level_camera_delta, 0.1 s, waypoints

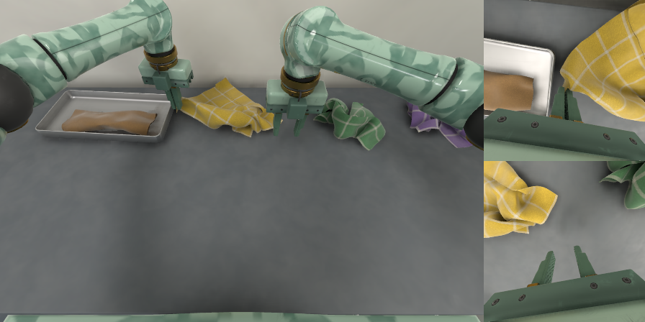R 105 380 354, 0 100 0, 100 0 -3, 38. L -179 402 472, -1 100 0, 99 1 -14, 3. Base. Head 0 55. Camera 1316, 0 82 57, 100 0 0

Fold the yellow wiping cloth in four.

R430520520500505500497 L500500500500500500503 B500500500 E502499
